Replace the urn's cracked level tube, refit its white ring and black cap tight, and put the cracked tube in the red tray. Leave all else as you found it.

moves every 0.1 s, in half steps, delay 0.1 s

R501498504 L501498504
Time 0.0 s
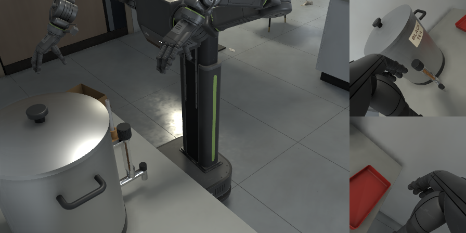C536 R381652538500600500418500443081t513490603i518589604m503590605r489590602l476588586e388596626 L493619474500600500582500557081t513510603i518411604m503410605r489410602l476412586e571597528

R499492508500496500500
R499480518500492500500
R498460535500484500500
R499438553498476500500 L501498504
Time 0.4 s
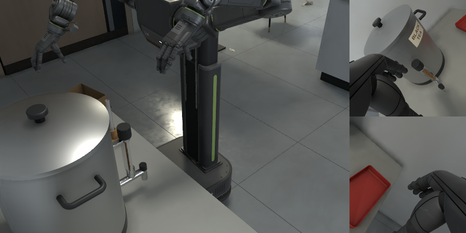C536 R381650539500600500419500441081t513490603i518589604m503590605r489590602l476588586e387596627 L493619474500600500582500557081t513510603i518411604m503410605r489410602l476412586e571597528

R498432557498472500500
R498440549500476500500
R500460533500484500500
hold
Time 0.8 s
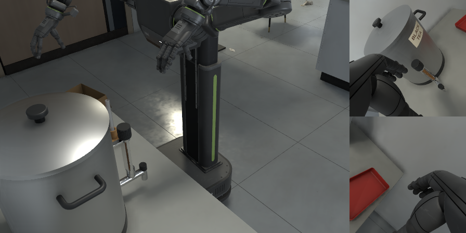C536 R381641547500600500428499431081t513490603i518589604m503590605r489590602l476588586e385593639 L493619475500600500582500557081t513510603i518411604m503410605r489410602l476412586e571597528

R501492508
hold
hold
hold
hold
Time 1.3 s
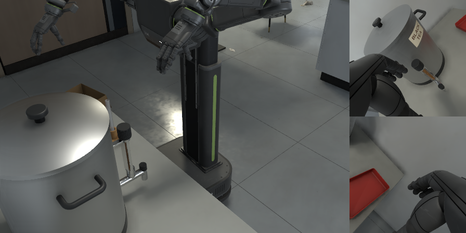C536 R381638548500600500430500429081t513490603i518589604m503590605r489590602l476588586e385593641 L493619474500600500582500557081t513510603i518411604m503410605r489410602l476412586e570598528

hold
R501498506
hold
hold
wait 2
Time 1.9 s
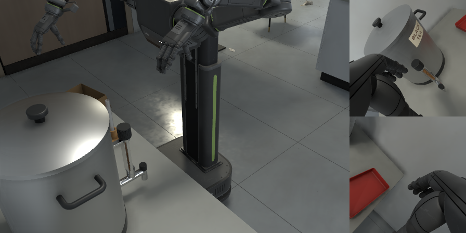C536 R381638549500600500430500429081t513490603i518589604m503590605r489590602l476588586e385593641 L493619474500600500582500557081t513510603i518411604m503410605r489410602l476412586e571598528

B500501500
B500506502
B500515504
B500526506
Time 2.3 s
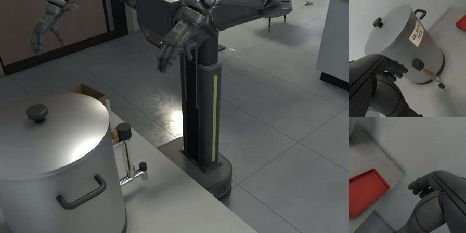C536 R382638548500600499430500428081t513490603i518589604m503590605r489590602l476588586e386593640 L494619474500600500582500557081t513510603i518411604m503410605r489410602l476412586e571598527

B499535509
B499543511
R506498497 B499549513
B499554513
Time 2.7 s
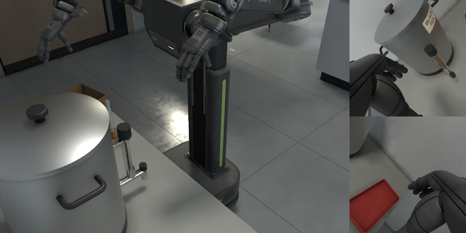C536 R394638531500600500432500426081t513490603i518589604m503590605r489590602l476588586e394593626 L508619460500600500580500559081t513510603i518411604m503410605r489410602l476412586e582598517

B499557514
B499558515
B498557515
B498554514
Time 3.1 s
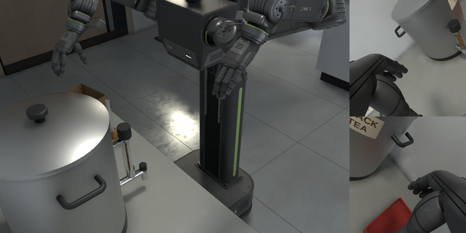C536 R413638505500600500436500423081t513490603i518589604m503590605r489590602l476588586e408593601 L530620440500600500578500563081t513510603i518411604m503410605r489410602l476412586e601598501

B499549512
B500542511
B499535509
B499526506
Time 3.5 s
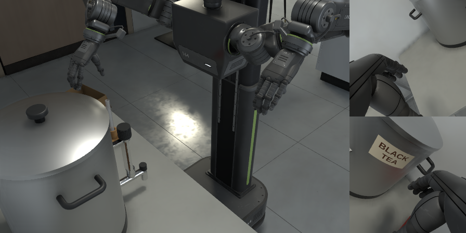C536 R430638486500600500439500421081t513490603i518589604m503590605r489590602l476588586e422593581 L549620424500600501575500566081t513510603i518411604m503410605r489410602l476412586e619597488

B500516504
B500507502
hold
hold
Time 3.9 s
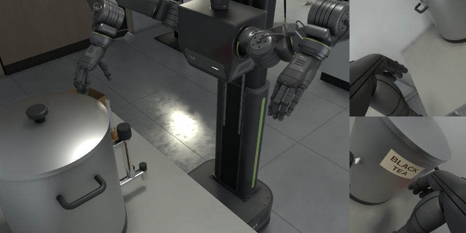C536 R434638480500600500439500421081t513490603i518589604m503590605r489590602l476588586e427593573 L555620420500600501575500567081t513510603i518411604m503410605r489410602l476412586e625597483

hold
hold
hold
hold
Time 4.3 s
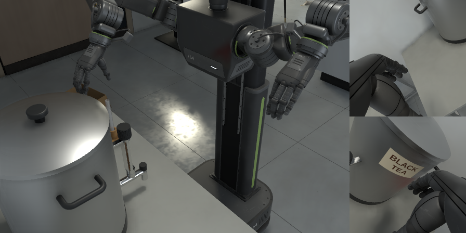C536 R434638481500600500439500421081t513490603i518589604m503590605r489590602l476588586e427593573 L554619421500600500575500566081t513510603i518411604m503410605r489410602l476412586e625598483

hold
hold
E492501
E470504
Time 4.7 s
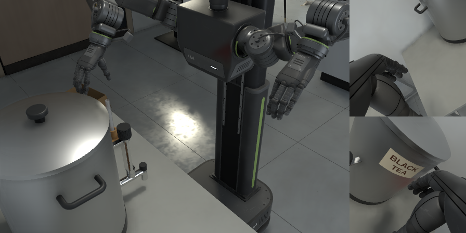C536 R434638481500600500439500421081t513490603i518589604m503590605r489590602l476588586e427593573 L554619421500600500575500567081t513510603i518411604m503410605r489410602l476412586e625597483

E438508
E405513
E381516
E371518
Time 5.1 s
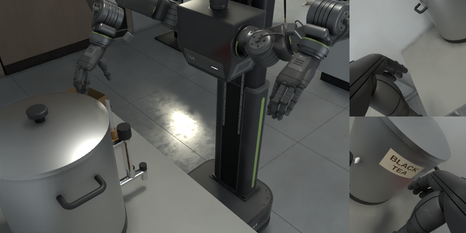C536 R434638480500600500439500421081t513490603i518589604m503590605r489590602l476588586e427593573 L554619420500600500575500567081t513510603i518411604m503410605r489410602l476412586e625598483

E377517
E398514
E431509
hold
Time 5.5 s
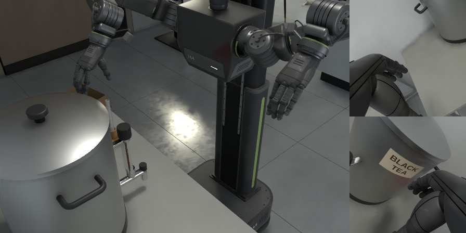C536 R434638481500600500439500421081t513490603i518589604m503590605r489590602l476588586e427593573 L554619421500600500575500567081t513510603i518411604m503410605r489410602l476412586e625598483

hold
hold
hold
hold
hold
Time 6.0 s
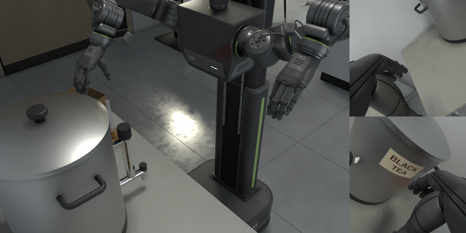C536 R434638481500600500439500421081t513490603i518589604m503590605r489590602l476588586e427593573 L554619420500600500575500567081t513510603i518411604m503410605r489410602l476412586e625598483

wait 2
Li501500500r500509501l500502501
Lm501500500r500536496l502520506
Li502500500m502500500r502554473l505545497
Lr502545457l506552473
Lr502521461l504534460
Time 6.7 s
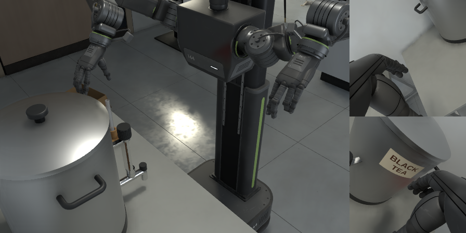C536 R434638481500600500439500421081t513490603i518589604m503590605r489590602l476588586e427593573 L554619421500600500575500567081t513510603i519411604m505410605r490457589l479445589e625598483

hold
Ll500500487
Lr500500498l501500498
Rm500499500 Lr500500498l500500498
Ri498500500m500484499r500491501l500498501
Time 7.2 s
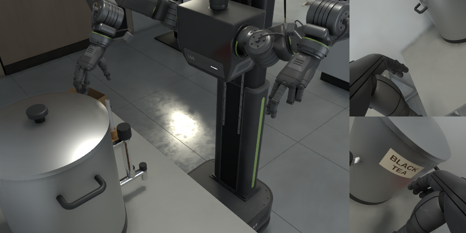C536 R434638481500600500439500421081t513490603i518589604m503590605r489590602l476588586e427593573 L554619421500600500575500567081t513511603i520411604m505410605r491467558l482468552e625598483

Ri496500500m500463488r500464495l502480506 Lr500500498
Ri496500500m501453468r502446473l505455497
Ri497500500m502464463r502456456l506448473
Rm502483472l504466460
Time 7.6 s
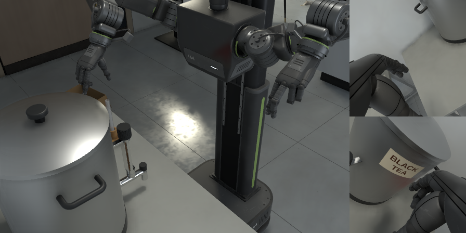C536 R434638481500600500439500421065t513490603i514589604m504546585r490543588l479555589e427593573 L554619421500600500575500567081t513511603i520411604m505410605r491467556l482468550e625598483

hold
Rm500498494l500500487
Rm500500496r500500498l501500498
Rr500500498l500500498 L500500503
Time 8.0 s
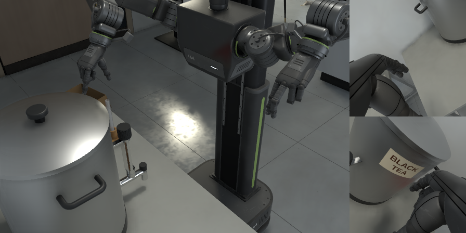C536 R434638481500600500439500421060t513489603i513589604m505536564r491533559l482532552e427593573 L554619421500600500575500567081t513511603i520411604m505410605r491467556l482468550e625598483

L497508500502504504500
Rr500500498 L490524497507512510500e504534475
L478542496512522517500e504560455
L459560494518534523500e498582436
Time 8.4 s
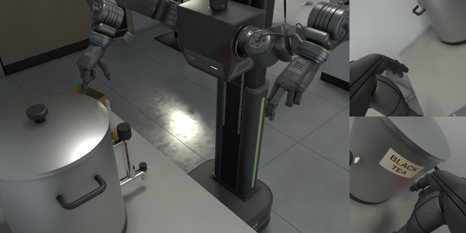C536 R434638481500600500439500421061t513489603i513589604m505537562r491533557l482532551e427593573 L553622420497600503577501564081t513511603i520411604m505410605r491467556l482468550e625599482

Rr500500499 L431572499520546527500e485602416
L397578508520558530500e463608400
Rr500501499 L360572523517570530500e435608384
L330562543511582528500e403592375
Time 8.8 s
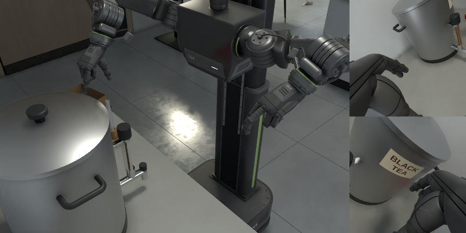C536 R434638480500600500439500421061t513489603i513589604m505537562r491533556l482532550e427593573 L541634420484597517591508541081t513511603i520411604m505410605r491467556l482468550e624615469

L307542568504592525500e372572374
Re501498498 L297524591494598521500e347538383
L302508612484598515500e331504401
L316492622474594508500e324466421
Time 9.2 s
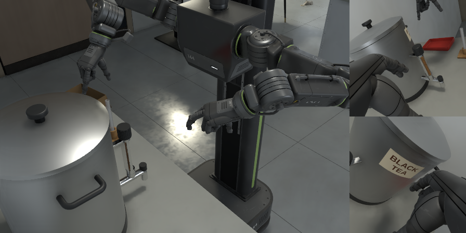C536 R434638480500600500439500421061t513489603i513589604m505537562r491534556l482532550e427593573 L514641429482594529598519497081t513511603i520411604m505410605r491467556l482468550e605628449

L341486626468588503500e331434446
L371484619464580498500e343418470
L401486603462568497500e364410491
L427488585465554494500e391414506
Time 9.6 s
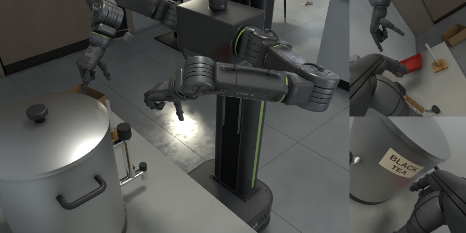C536 R434638481500600500439500421061t513489603i513589604m505537562r491534556l482532550e427593573 L483640450494598518579515441081t513511603i520411604m505410605r491467556l482468550e577621438

L449490562469540494500e415426514
L468494543478528496500e442446514
L482496524487516498500e467466510
hold
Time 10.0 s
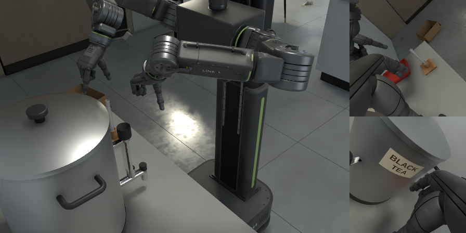C536 R434638481500600500439500421061t513489603i513589604m505537562r491534556l482532550e427593573 L475639460500600502563501423081t513511603i520411604m505410605r491467556l482468550e561608439

hold
hold
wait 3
L502498504
hold
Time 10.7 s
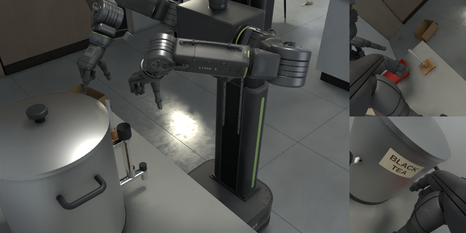C536 R434638481500600500439500421061t513489603i513589604m505537562r491534556l482532550e427592573 L474639460500600500562500421081t513511603i520411604m505410605r491467556l482468550e559605440

L502496504
hold
L502498504
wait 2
R501498516500492500500t500502501i500498501 L492502497t500498501i500505501m500502500
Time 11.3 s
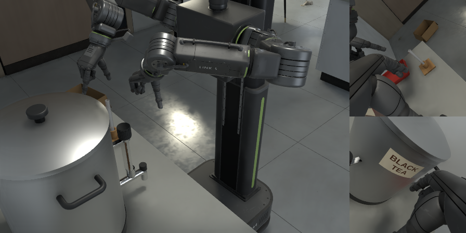C536 R434638481500600500439500421061t513489603i513589604m505537562r491534556l482532550e427592573 L474639461500600500562500421081t513511603i520411604m505410605r491467556l482468550e560605440

R500496530500482500500t500507501i500493501 L482506491t500493501i500510501m500508500
R498494549500472500500t500512501i500489501 L463512480499498502500t500489501i500514501m500512500
R497494560500464500500t500512501i500488501 L444518471499496502500t500488501i500512500m500512500
R497494568500458500500i500492499 L432522464t500488500i500510500m500512500
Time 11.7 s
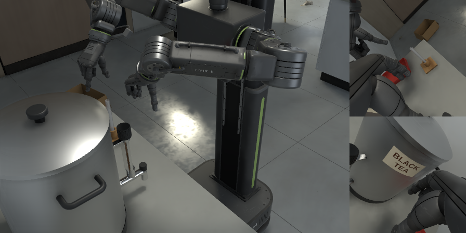C536 R434638485500600500448500415049t513497604i513579606m505537562r491534556l482532550e425594578 L470640458500600500562500422068t513502605i520423606m505420605r491467556l482468550e557606440

R497492570500456500500t500504499i500491499 L430524460498496499500t500490500i500504500m500507500e427508511
R498492573500456500500t500503498i500490499 L442520467497496500500t500496500i500504500m500505500
R499492572500456500500t500508499i500495500 L460514477t500499500i500501500m500501500
R501494563501462498500t500510500i500495500 L478506489499498502500t500490499i500506499m500505499r500499499l501499499
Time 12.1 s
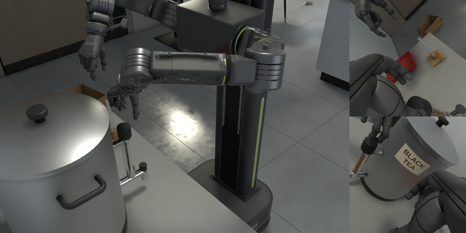C536 R433637497499600499471499404034t513505605i513567605m505537562r491534556l482532550e422598591 L459644452500600500564500423050t513492605i520430605m505429605r491467556l482468550e546607441

R500494550501468498500t500504500i500494500 Lt500499500i500501500m500502500
R500496533t501515498i502480496m500500498r500500498l501501498 Lt500492500i500504500m500505500
R501498516500490500500t500502500i500499500m499500500r500499500l501500500 Lt500503500i500498500m500500501
Rt500509499i500494499m500500499r500500499l500500499 Ll500501501
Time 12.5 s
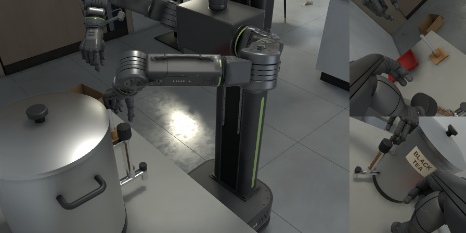C536 R433636504500600499487499401022t513514604i513559605m505537562r491534555l482533550e420603601 L457644451500600500564500423043t513488605i520433605m505432605r492466555l482467549e543608441

Rt499497501i498510502m500500501r500500501l500500501 Lm500498500
Ri499506501
hold
Rt500498500
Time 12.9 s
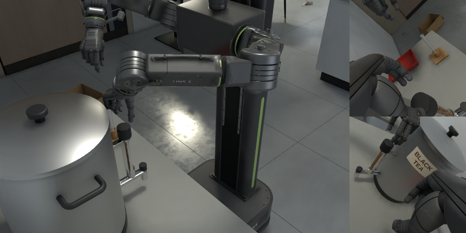C536 R433636505500600499488499401019t513517605i513561605m505537562r492534555l482533550e420604601 L457644451500600500564500424046t513490604i520432605m505431605r492466555l482468550e543608441

hold
R503498500 L504498501
hold
hold
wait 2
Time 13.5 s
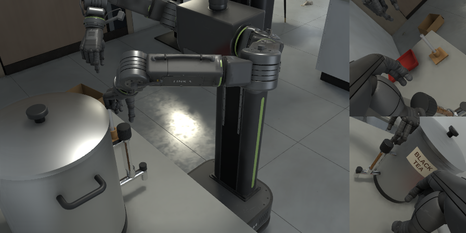C536 R433636505500600499488499401022t513515605i513563605m505537562r492534556l482533550e420604601 L458644451500600500564500424046t513490604i520432605m505431605r492466555l482468550e544608441

L497504498500512500500
L493508492500526500500
L490516490500534500500
R502500501 L492524491500532500500e457514510
L494532495500522500500e468508509
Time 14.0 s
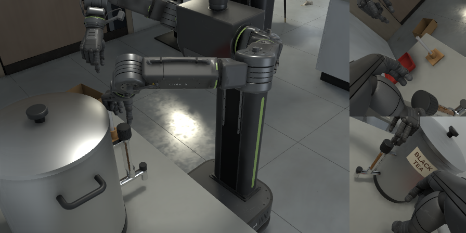C536 R433636505500600499488499401022t513515605i513563605m505537562r492534556l482533550e420603601 L457646449500600500556500417046t513490604i520432605m505431605r492466555l482468550e539610442

L498538499
L502538501
L503534500
L503522500
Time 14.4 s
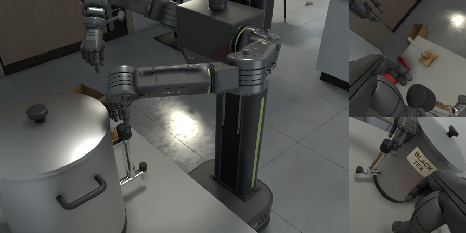C536 R433636505500600499488499401022t513515605i513563605m505537562r492534556l482533550e420604601 L455651449500600500547500412046t513490604i520432605m505431605r492466555l482468550e536612443

L503512502
hold
Lt500496500i500503500m500503500
Lt500494500i500505500m500505500
